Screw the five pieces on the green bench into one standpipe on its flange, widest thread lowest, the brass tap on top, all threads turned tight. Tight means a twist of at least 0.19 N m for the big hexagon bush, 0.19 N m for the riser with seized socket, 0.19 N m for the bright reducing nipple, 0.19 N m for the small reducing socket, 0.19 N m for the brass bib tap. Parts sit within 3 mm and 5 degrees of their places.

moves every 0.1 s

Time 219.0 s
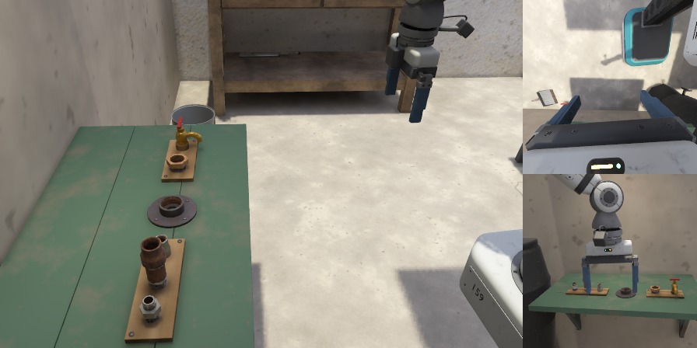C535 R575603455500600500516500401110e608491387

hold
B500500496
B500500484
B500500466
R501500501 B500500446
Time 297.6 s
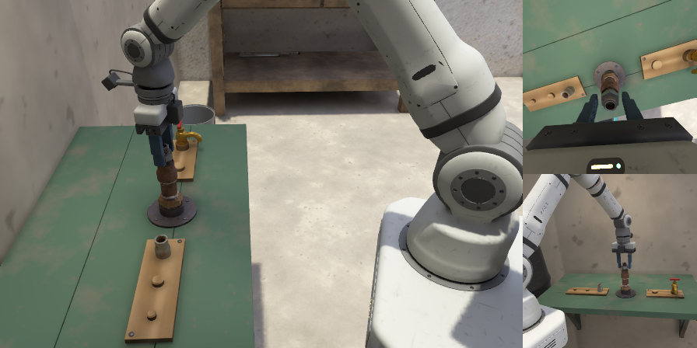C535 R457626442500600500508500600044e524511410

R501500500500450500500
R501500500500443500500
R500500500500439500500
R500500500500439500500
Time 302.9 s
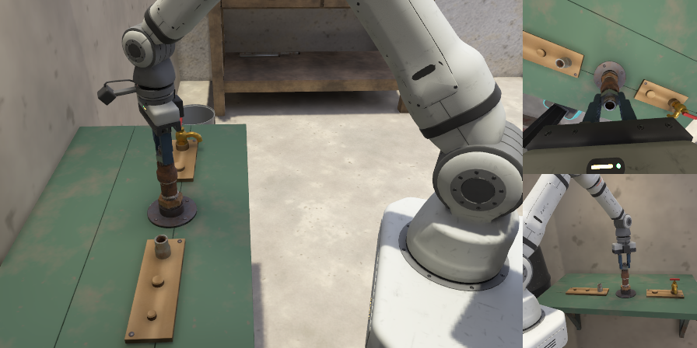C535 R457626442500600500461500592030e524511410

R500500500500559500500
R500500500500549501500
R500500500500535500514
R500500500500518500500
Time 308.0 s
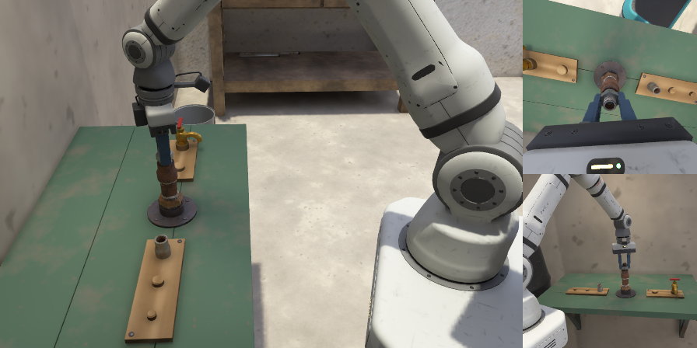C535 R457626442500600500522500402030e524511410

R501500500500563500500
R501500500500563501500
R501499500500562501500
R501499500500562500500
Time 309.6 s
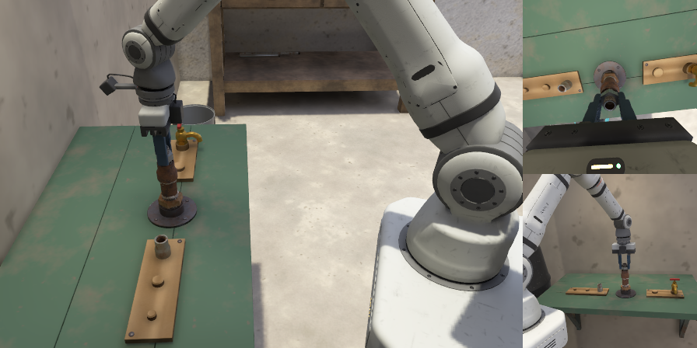C535 R457627442500600500507500600030e524511410

R500499500500519501500
hold
hold
hold
hold
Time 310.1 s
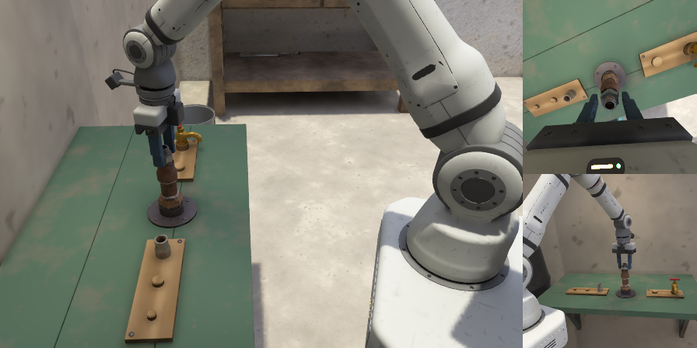C535 R457626442499600500524500597044e524511410

hold
R500500500500482499500
R500500500500463499500
R500500500500448500500
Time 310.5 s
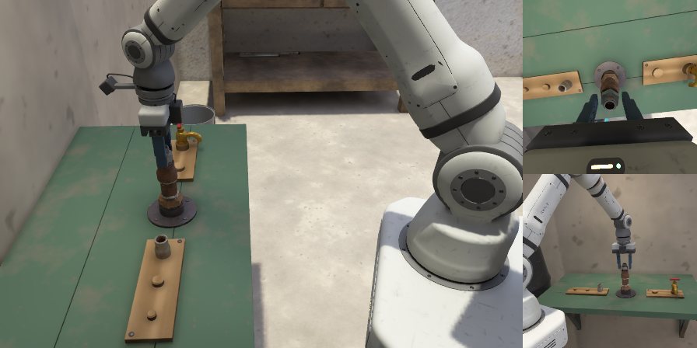C535 R457627442500600500491500600044e523511410

R501500500500441500500
R501500500500437500500
R500500500500436500500
R500500500500436500500
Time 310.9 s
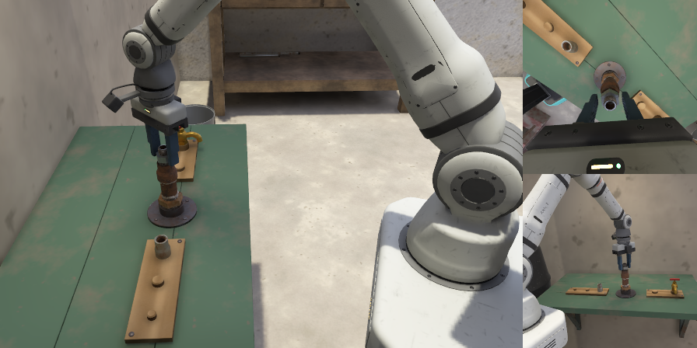C535 R457627442500600500418500557044e524511410

R500499500500437500500
R500499500500437500500
R500500500500436500500
R500500500501436500500
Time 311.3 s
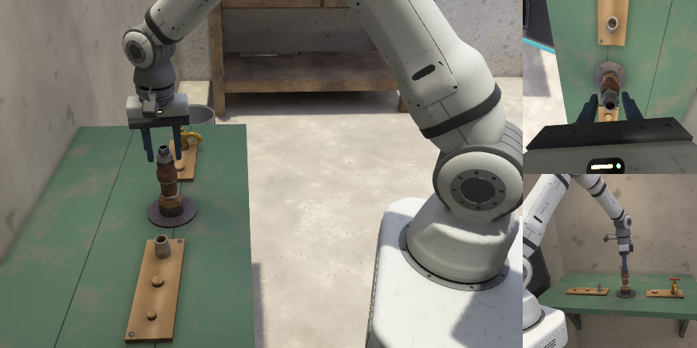C535 R457627442500600500404500471044e524511410

R500500500501436500500
R500499499500436499500
R500500500500438499500
R500500500500450500500
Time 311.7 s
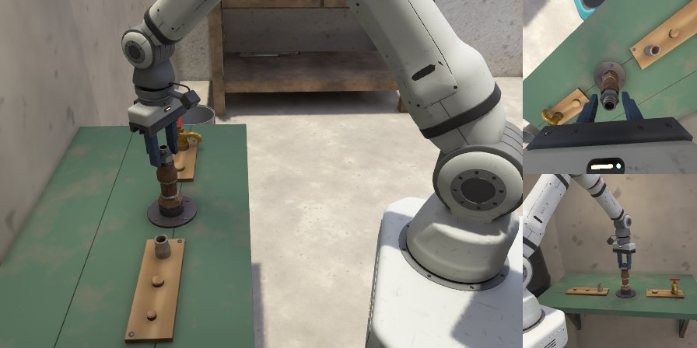C535 R457627442500600500460500408044e523511410

R501500500500465500473
R501499500500481500500
R500500500
hold
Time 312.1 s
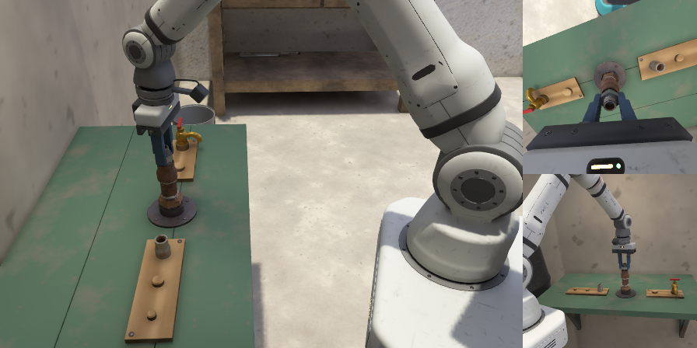C535 R457626442500600500483500401030e524511410

hold
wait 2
R500500500500516500500
R500500500500533500500
R500500500500547500500
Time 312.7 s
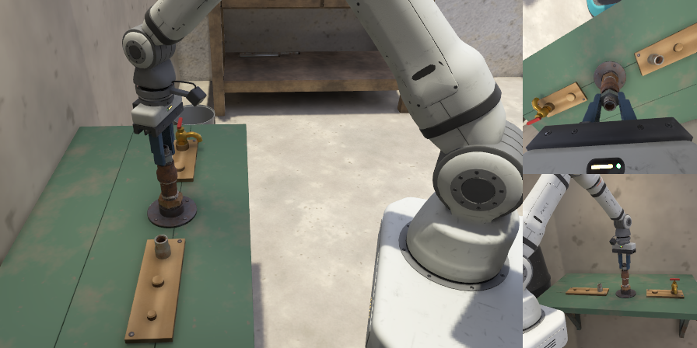C535 R457626442500600500462500407030e524511410

R500500500500553500500
R500500500500556500500
R500500500500556500500
R500500500500557500500
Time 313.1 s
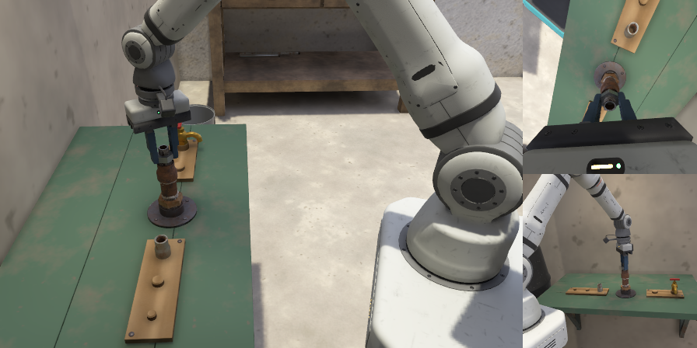C535 R457627442500600500409500459030e523511410

R500500500500557500500
R500500500500557501500
R501500500500556501500
R501500500500553500500
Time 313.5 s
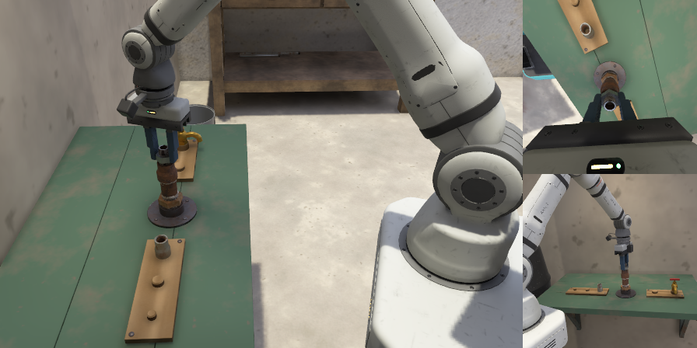C535 R457627442500600500407500536030e523511410

R501500500500548500500
R501500500500541500500
R501500500500534500500
R501500500500525500500
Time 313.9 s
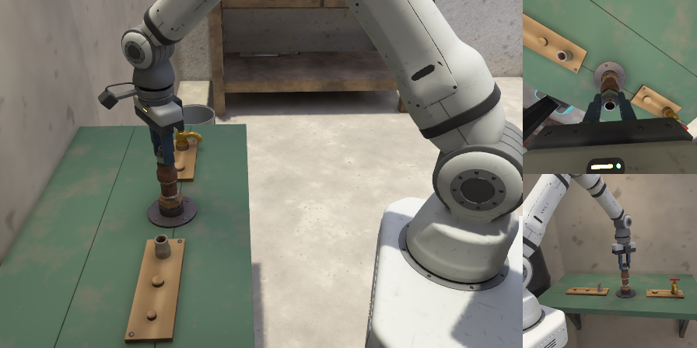C535 R457627442500600500443500582030e523511410

R501500500500517500500
R501500500500510500500
hold
hold
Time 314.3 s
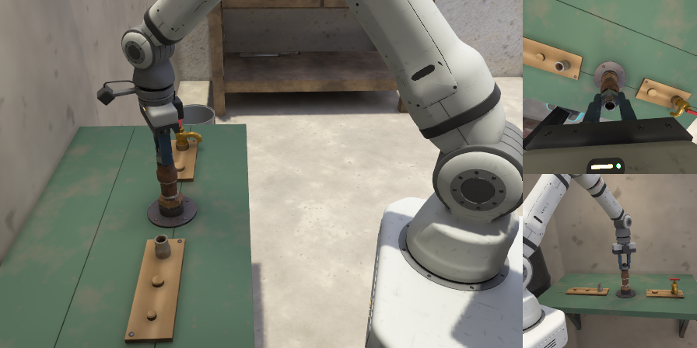C535 R457627442500600500456500590030e523511410

R501500500500501500514
hold
hold
hold
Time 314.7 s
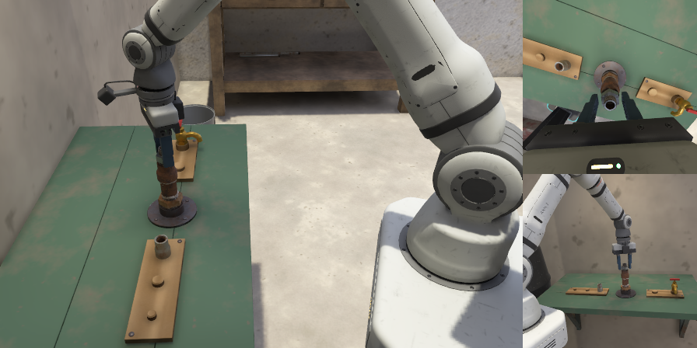C535 R457627442500600500457500590044e523511410

R500499500500500500504
R500493500
R500487500500498500500
R500480500500489500500
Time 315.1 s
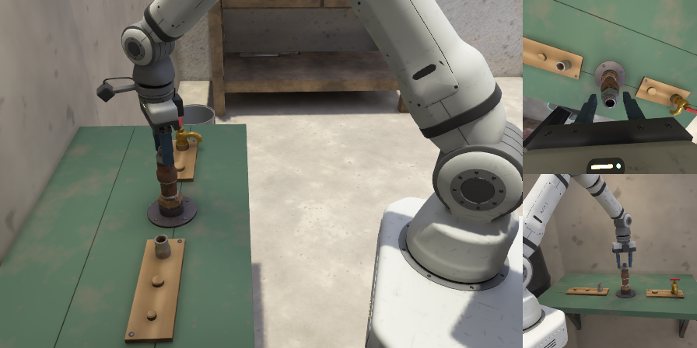C535 R457624442500600500456500590048e524510409

R500477499500477500500
R500478496500462500500
R501482490500451500500
R501487479500445500500
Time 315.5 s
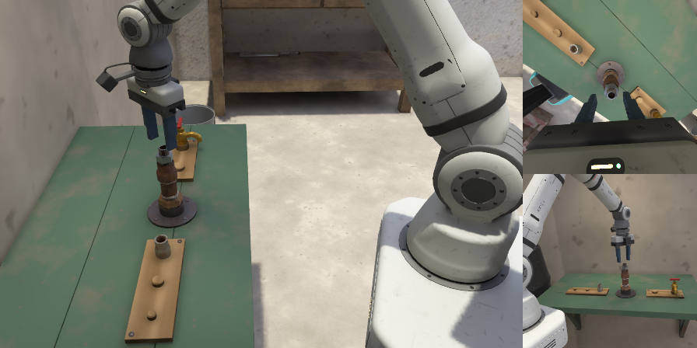C535 R457616440500600500420500560048e528507407

R502493468500443500500
R502502458500443500500
R502511452500444500500
R502521452500444499500
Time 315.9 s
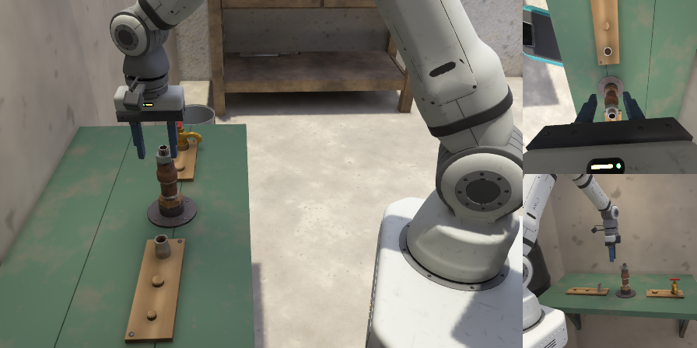C535 R458616425500600500401500485048e530504399

R502529457500444499500
R502536466500443500500
R501538475500444500500
R501536483500446500500
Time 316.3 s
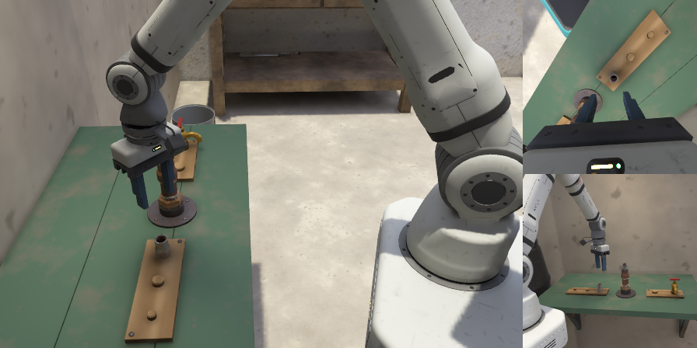C535 R459629410500600501442500419048e524506395

R501534490500450500500
R501528495499460500500
R500522498500473500500
R500515499500486500500
